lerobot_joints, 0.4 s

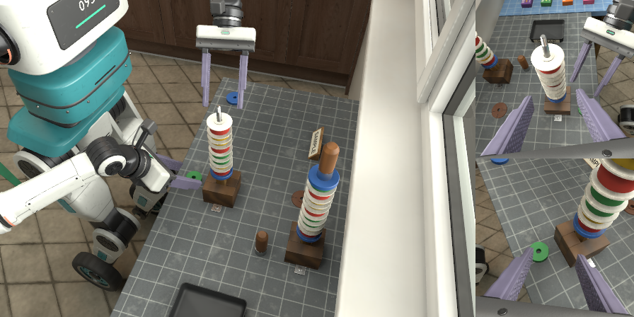R joints 30 54 -52 126 -118 56 -8, 395 -86 88, 26 59 -77, 91 -41 0, 67. L joints 64 42 -55 119 -98 73 -2, 445 29 251, 21 -61 -76, -94 -33 0, 68. Torso joints 343. Base. Camera 763 -587 870, -27 59 -76, 91 42 0
{"right_j1.pos": 30.0, "right_j2.pos": 54.4, "right_j3.pos": -51.7, "right_j4.pos": 126.3, "right_j5.pos": -118.0, "right_j6.pos": 56.4, "right_j7.pos": -8.2, "right_grip.pos": 53, "left_j1.pos": 63.8, "left_j2.pos": 42.1, "left_j3.pos": -54.8, "left_j4.pos": 118.9, "left_j5.pos": -98.4, "left_j6.pos": 73.3, "left_j7.pos": -2.1, "left_grip.pos": 53, "t1.pos": 343.4, "forward.pos": 0.0, "left.pos": 0.0, "turn_left.pos": 0.0}

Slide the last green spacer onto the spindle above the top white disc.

{"right_j1.pos": 21.5, "right_j2.pos": 43.0, "right_j3.pos": -55.1, "right_j4.pos": 129.0, "right_j5.pos": -147.4, "right_j6.pos": 61.6, "right_j7.pos": 15.3, "right_grip.pos": 53, "left_j1.pos": 51.0, "left_j2.pos": 58.1, "left_j3.pos": -51.2, "left_j4.pos": 120.8, "left_j5.pos": -88.0, "left_j6.pos": 66.8, "left_j7.pos": -25.7, "left_grip.pos": 53, "t1.pos": 343.5, "forward.pos": 0.0, "left.pos": 0.0, "turn_left.pos": 0.0}
